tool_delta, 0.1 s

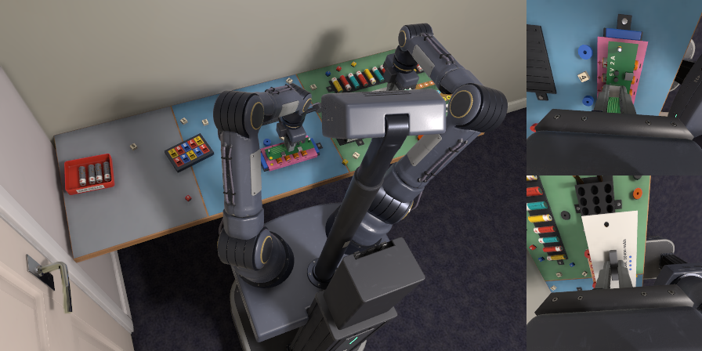R 431 1005 903, 0 100 0, 35 0 -94, 13. L 126 1150 808, 0 100 0, 35 0 -94, 18. Base. Camera 1202, 3 86 51, 100 -4 0

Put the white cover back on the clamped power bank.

R500500500500500500488 L500500501500500500511 B500500500
